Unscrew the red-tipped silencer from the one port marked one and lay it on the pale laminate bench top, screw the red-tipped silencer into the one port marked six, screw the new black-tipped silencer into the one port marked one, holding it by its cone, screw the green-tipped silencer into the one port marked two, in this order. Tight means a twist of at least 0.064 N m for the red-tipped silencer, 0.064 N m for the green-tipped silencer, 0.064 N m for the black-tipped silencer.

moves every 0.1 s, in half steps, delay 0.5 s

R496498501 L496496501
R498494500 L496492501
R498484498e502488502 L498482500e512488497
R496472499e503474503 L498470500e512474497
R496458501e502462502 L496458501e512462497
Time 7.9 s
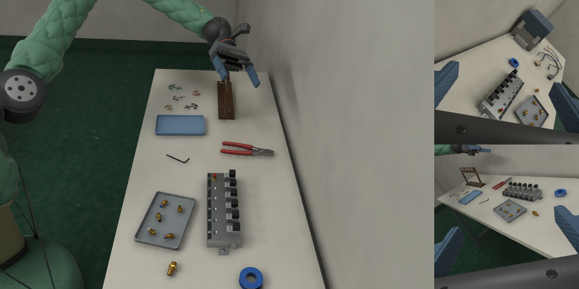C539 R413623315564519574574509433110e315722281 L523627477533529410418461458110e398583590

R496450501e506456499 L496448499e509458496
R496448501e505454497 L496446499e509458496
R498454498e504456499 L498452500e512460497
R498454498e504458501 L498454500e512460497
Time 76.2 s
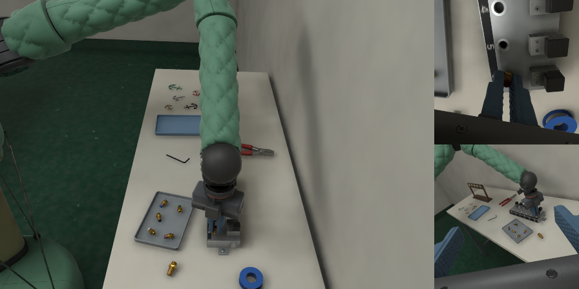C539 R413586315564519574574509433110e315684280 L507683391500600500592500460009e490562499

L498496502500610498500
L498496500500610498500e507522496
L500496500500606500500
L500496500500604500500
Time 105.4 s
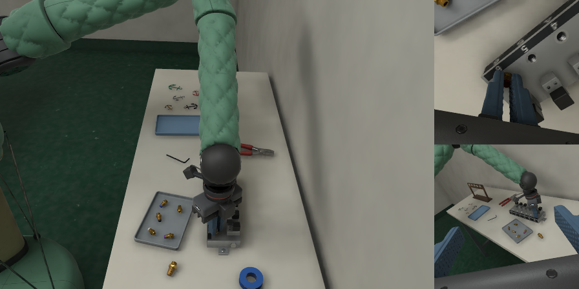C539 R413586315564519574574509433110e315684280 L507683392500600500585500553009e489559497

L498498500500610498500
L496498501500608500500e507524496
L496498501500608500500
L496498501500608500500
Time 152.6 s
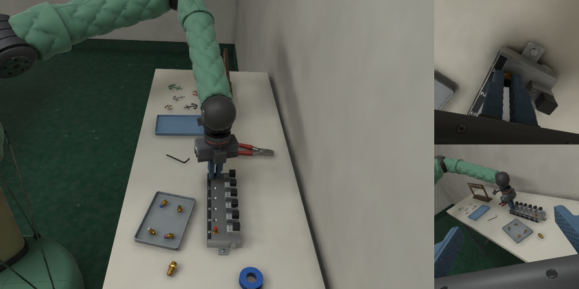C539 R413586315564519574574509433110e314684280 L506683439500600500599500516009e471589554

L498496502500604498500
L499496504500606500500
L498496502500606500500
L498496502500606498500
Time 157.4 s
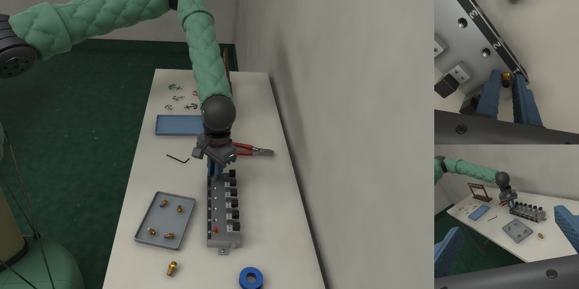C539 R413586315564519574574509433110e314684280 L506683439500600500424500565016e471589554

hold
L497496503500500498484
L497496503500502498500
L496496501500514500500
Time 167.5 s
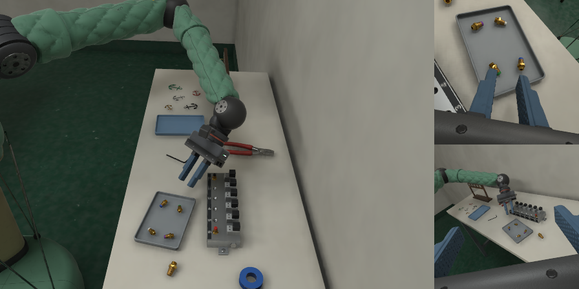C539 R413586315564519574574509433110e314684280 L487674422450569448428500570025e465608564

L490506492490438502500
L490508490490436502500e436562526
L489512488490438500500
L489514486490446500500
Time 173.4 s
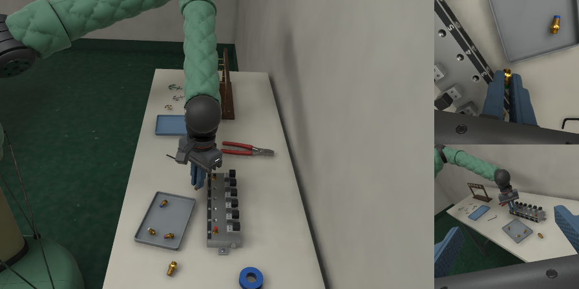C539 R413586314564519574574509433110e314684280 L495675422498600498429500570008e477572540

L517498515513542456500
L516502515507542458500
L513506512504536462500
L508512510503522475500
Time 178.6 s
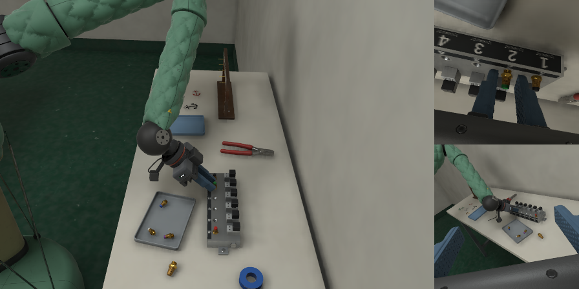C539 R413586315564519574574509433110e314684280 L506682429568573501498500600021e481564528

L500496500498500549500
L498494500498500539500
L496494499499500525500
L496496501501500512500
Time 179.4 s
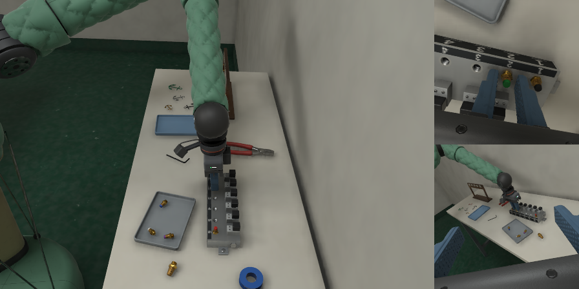C539 R413586315564519574574509433110e314684280 L507682429505600500498500600021e476563536

hold
hold
L496496501
hold
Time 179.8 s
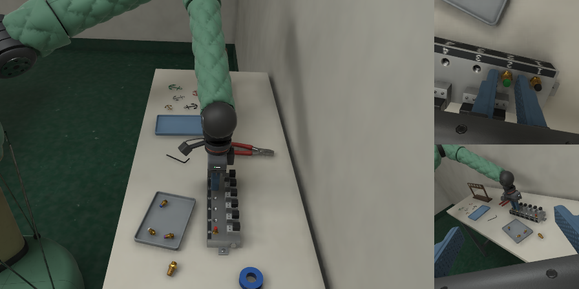C539 R413586315564519574574509433110e314684280 L507682429500600500498500600021e477564536

hold
L496496501500502500500
L496496501500514500500
L496496501500530500500
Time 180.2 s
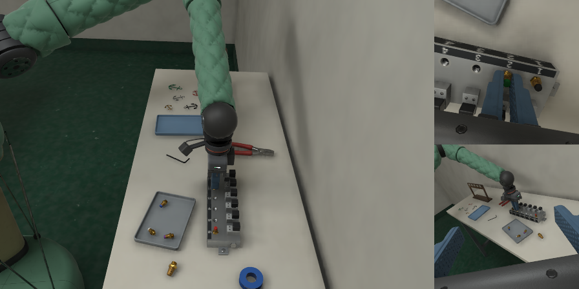C539 R413586315564519574574509433110e314684280 L507682429500600500498500600009e477564536

L496496501500552500500
L496496501500574500500
L496496501500590500500
L496496501500602500500
L497496503500606500500
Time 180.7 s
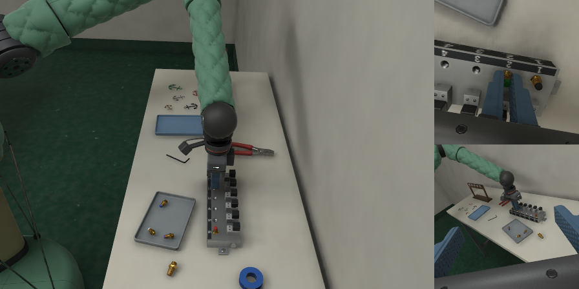C539 R413586315564519574574509433110e314684280 L507682429500600500505500600008e477564536

L497496503500606498500
L497496503500608498500
L497496503502608500500
L497496503502608500500
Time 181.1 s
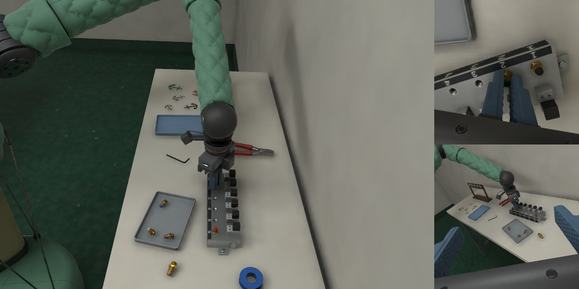C539 R413586315564519574574509433110e314684280 L507682429500600500560500580008e477566537

L497496503502608500500
L497498503500604500500
L498498502500608500500
L498498502502608500500
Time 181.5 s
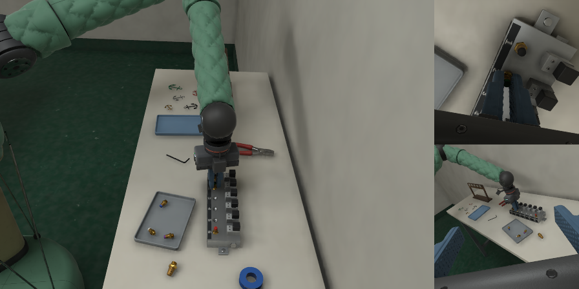C539 R413586315564519574574509433110e314684280 L507682429500600499599500511008e477569539

L498498502502606498500
L498498502500606500500e507510494
L498498502500608500500
L498498502500606498500
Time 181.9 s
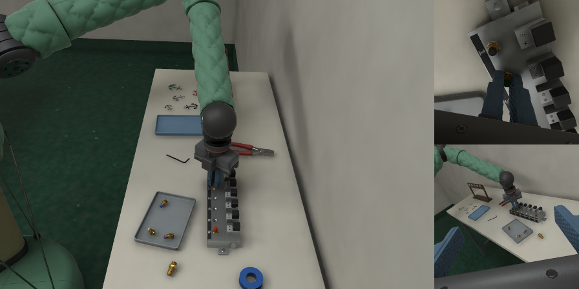C539 R413586315564519574574509433110e314684280 L507683429500600499576500435008e477571540

L498498500500606498500
L498498500500606500500
L498498500500608500500
L498498500500598500500
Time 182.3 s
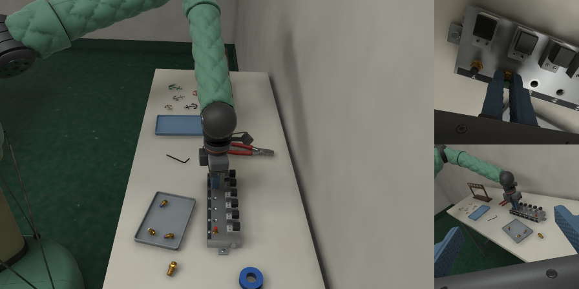C539 R413586315564519574574509433110e314684280 L506683429500600500504500400008e477573541

L498498500500560500500
hold
hold
L498498500500498498510
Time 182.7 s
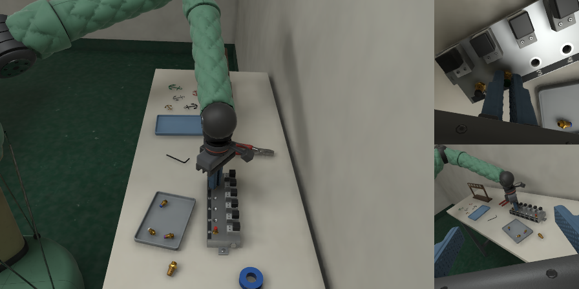C539 R413586315564519574574509433110e314684280 L507683429500600500431500428008e477574541

L498498500500498498507
L498496500500496500500
L498496500500486500500
L496494501500470500500
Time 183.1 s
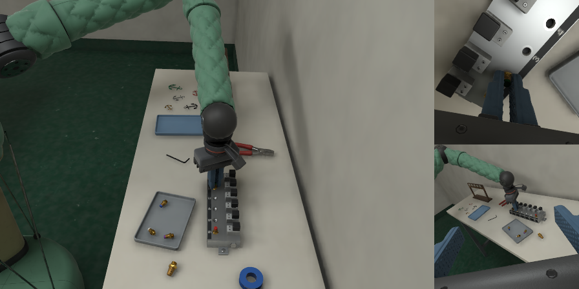C539 R413586315564519574574509433110e314684280 L507683430500600500409500458008e477575541

L496496501500448500500e506496490
L498496500500426500500
L498496502500408500500
L498496500500398498500
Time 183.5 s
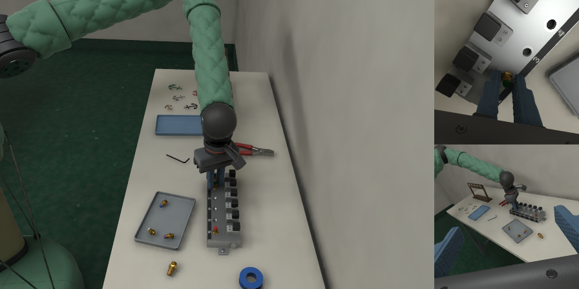C539 R413586315564519574574509433110e314684280 L507683429500600500410500455015e477575541

L496496501500392498500
L496496501500392500500
L496496501500392500500e508492482
L498496500500392500500
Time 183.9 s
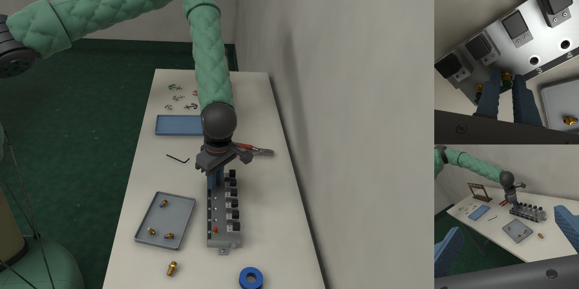C539 R413586315564519574574509433110e314684280 L507683429500600500439500421015e477575541

L498496502500390500500
L498496502500392500500
L496496501500392500500
L496494501500394500500
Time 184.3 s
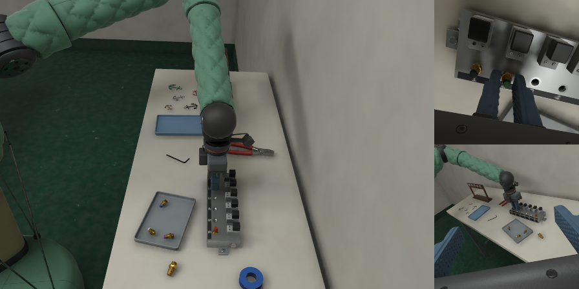C539 R413586315564519574574509433110e314684280 L507683429500600500515500401015e477573541

L498496500500392500500
L498496500500394500500
L496496501500392500500
L496496501500392500500e506490482
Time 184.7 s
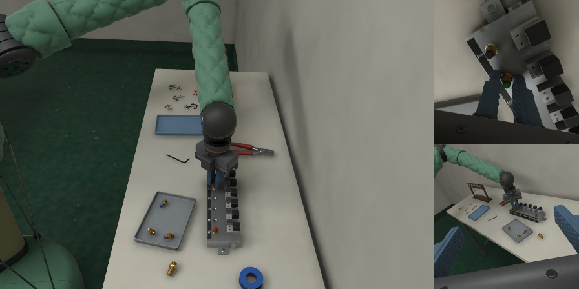C539 R413586315564519574574509433110e314684280 L507683430500600500583500444015e477572540

L498496500500392500500
L498496502500390500500
L498496500500390500500
L496496501500392500500
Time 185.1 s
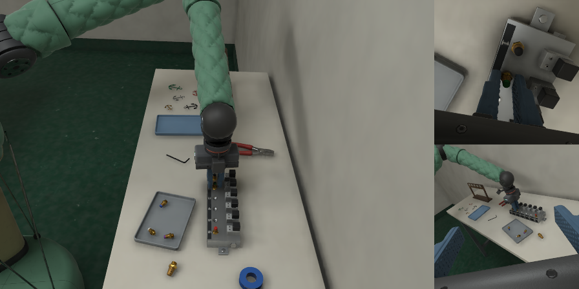C539 R413586315564519574574509433110e314684280 L507683429500600500597500523015e477569538

L496494501500394500500
L498496500500392500500
L498496500500394500500
L498496500500392498500
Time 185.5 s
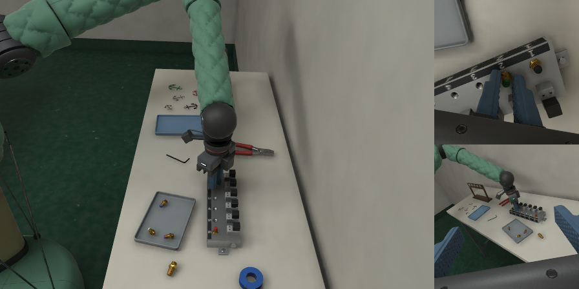C539 R413586315564519574574509433110e314684280 L507683430500600500549500587015e477567537

L496496501500392498500
L496496501500392500500
L496496501500394500500
L498496500500428500500
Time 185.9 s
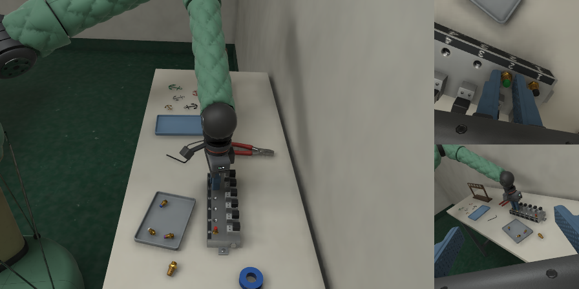C539 R413586315564519574574509433110e314684280 L507683429500600500469500595015e477563535

hold
L498496502500496500500
hold
L496496501500500498484
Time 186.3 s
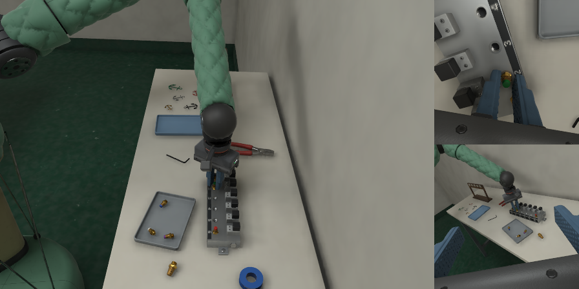C539 R413586315564519574574509433110e314684280 L507683429500600500410500543015e477558532

hold
L498494500500502500500
L496494501500512500500
L496494501500526500500
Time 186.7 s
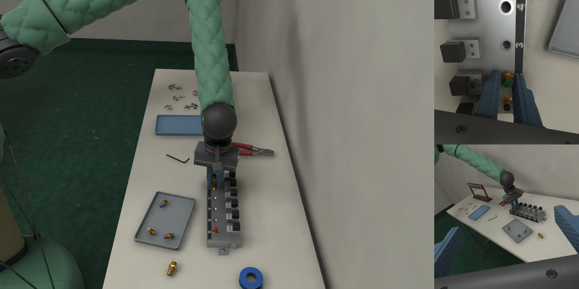C539 R413586315564519574574509433110e314684280 L507683430500600500402500522015e477557531

L496494501500548500500
L496494501500568500500
L496494501500584500500
L496494501500598500500
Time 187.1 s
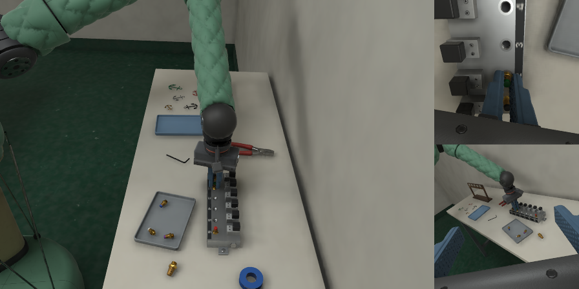C539 R413586315564519574574509433110e314684280 L507683430500600500403500523009e477557531

L496494501500606500500
L496494501500606500500
L496494501500604500500
L496494501500606500500
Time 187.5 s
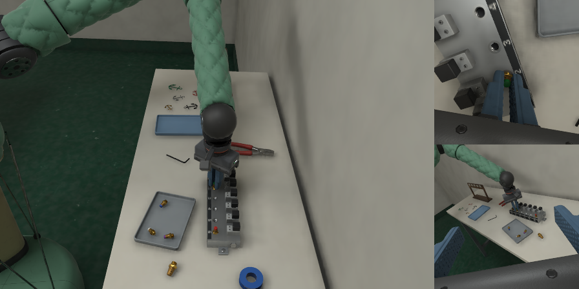C539 R413586315564519574574509433110e314684280 L507683430500600500416500554009e477559533

L496494501500608500500
L496494501500608500500
L496494501502606500500
L497496503502606500500
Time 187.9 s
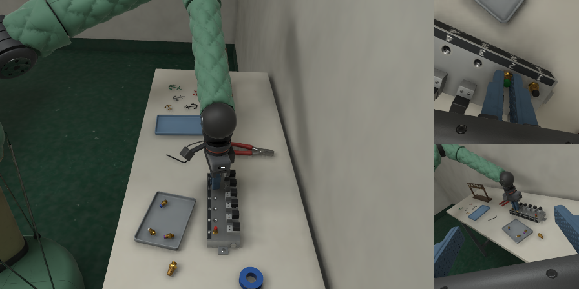C539 R413586315564519574574509433110e314684280 L507683429500600500486500599009e477563535

L497496503500606500500
L497496503500606500500
L497496503502606500500
L497496503502604500500
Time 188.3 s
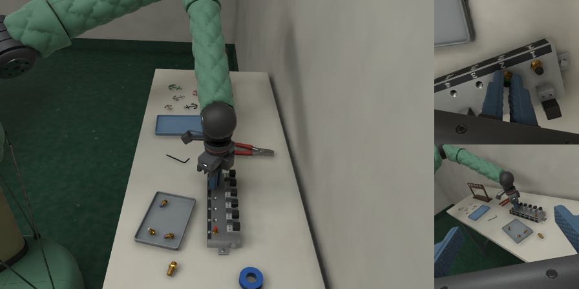C539 R413586315564519574574509433110e314684280 L507683429500600499563500578009e477567538

L497496503500604500500
L497496503500606498500
L498496502502606498500
L498496502502608500500
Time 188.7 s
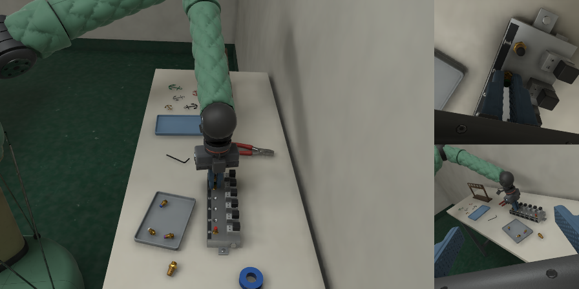C539 R413586315564519574574509433110e314684280 L507683429500600499600500508009e477570539

L498496502500604500500
L498496502500604498500
L498496502500606498500
L498496502502604498500
